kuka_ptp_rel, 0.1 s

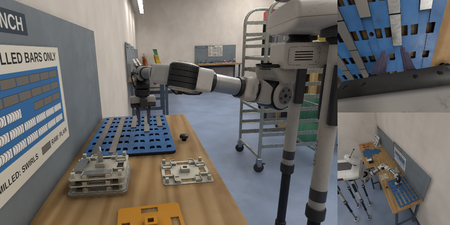R joints -34 103 92 93 77 87 9, 767 -121 66, 0 0 -100, -93 -38 0, 32. Torso joints 578. Base. Camera 462 926 377, 17 -95 -24, -99 -17 -3

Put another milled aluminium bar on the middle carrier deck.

PTP_REL {A1 1.15, A2 -0.53, A3 0.35, A4 -0.47, A5 0.44, A6 -0.37, A7 1.00}
